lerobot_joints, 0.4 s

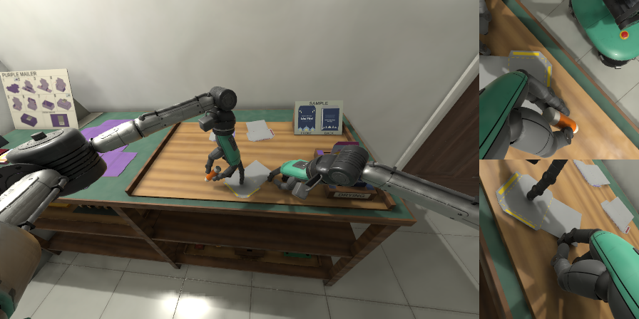R joints 80 36 -80 103 59 -50 19, 532 20 773, 3 6 -100, 63 77 7, 0, tips 33 78 95, 29 108 122, 6 40 64, -10 37 59, -22 37 55. L joints 91 44 -77 87 90 -103 -43, 498 239 828, -23 60 -76, 9 79 60, 12, tips 16 -32 124, 21 -59 127, 4 -58 126, -18 -136 105, -20 -37 55. Torso joints 159. Base. Head 18 29. Camera 189 28 1205, 69 27 -67, 30 -95 -7
{"right_j1.pos": 80.3, "right_j2.pos": 35.9, "right_j3.pos": -80.5, "right_j4.pos": 103.0, "right_j5.pos": 59.3, "right_j6.pos": -50.4, "right_j7.pos": 19.1, "right_grip.pos": 0, "right_thumb_x.pos": 33.1, "right_thumb_y.pos": 78.2, "right_thumb_z.pos": 94.7, "right_index_x.pos": 28.6, "right_index_y.pos": 108.4, "right_index_z.pos": 121.6, "right_middle_x.pos": 5.5, "right_middle_y.pos": 40.1, "right_middle_z.pos": 63.7, "right_ring_x.pos": -9.7, "right_ring_y.pos": 37.4, "right_ring_z.pos": 58.9, "right_little_x.pos": -21.8, "right_little_y.pos": 37.2, "right_little_z.pos": 54.6, "left_j1.pos": 90.7, "left_j2.pos": 43.9, "left_j3.pos": -77.1, "left_j4.pos": 87.2, "left_j5.pos": 89.5, "left_j6.pos": -103.5, "left_j7.pos": -42.8, "left_grip.pos": 12, "left_thumb_x.pos": 15.5, "left_thumb_y.pos": -31.5, "left_thumb_z.pos": 123.9, "left_index_x.pos": 21.1, "left_index_y.pos": -59.1, "left_index_z.pos": 126.9, "left_middle_x.pos": 4.0, "left_middle_y.pos": -57.6, "left_middle_z.pos": 125.7, "left_ring_x.pos": -18.0, "left_ring_y.pos": -136.4, "left_ring_z.pos": 105.3, "left_little_x.pos": -20.4, "left_little_y.pos": -37.3, "left_little_z.pos": 54.7, "t1.pos": 159.1, "forward.pos": 0.0, "left.pos": 0.0, "turn_left.pos": 0.0, "pan.pos": 18.1, "tilt.pos": 29.3}

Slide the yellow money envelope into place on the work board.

{"right_j1.pos": 82.0, "right_j2.pos": 26.3, "right_j3.pos": -79.8, "right_j4.pos": 88.6, "right_j5.pos": 65.1, "right_j6.pos": -49.4, "right_j7.pos": 9.9, "right_grip.pos": 0, "right_thumb_x.pos": 33.1, "right_thumb_y.pos": 78.6, "right_thumb_z.pos": 94.4, "right_index_x.pos": 28.6, "right_index_y.pos": 112.4, "right_index_z.pos": 120.6, "right_middle_x.pos": 5.5, "right_middle_y.pos": 39.7, "right_middle_z.pos": 64.2, "right_ring_x.pos": -9.7, "right_ring_y.pos": 37.5, "right_ring_z.pos": 58.9, "right_little_x.pos": -21.7, "right_little_y.pos": 37.2, "right_little_z.pos": 54.5, "left_j1.pos": 90.7, "left_j2.pos": 43.4, "left_j3.pos": -77.6, "left_j4.pos": 86.7, "left_j5.pos": 89.2, "left_j6.pos": -104.1, "left_j7.pos": -42.9, "left_grip.pos": 0, "left_thumb_x.pos": 16.5, "left_thumb_y.pos": -42.9, "left_thumb_z.pos": 120.7, "left_index_x.pos": 20.6, "left_index_y.pos": -50.7, "left_index_z.pos": 123.9, "left_middle_x.pos": 4.1, "left_middle_y.pos": -52.9, "left_middle_z.pos": 123.3, "left_ring_x.pos": -17.8, "left_ring_y.pos": -137.3, "left_ring_z.pos": 104.6, "left_little_x.pos": -20.2, "left_little_y.pos": -36.7, "left_little_z.pos": 55.3, "t1.pos": 158.7, "forward.pos": 0.0, "left.pos": 0.0, "turn_left.pos": 0.0, "pan.pos": 18.0, "tilt.pos": 29.3}
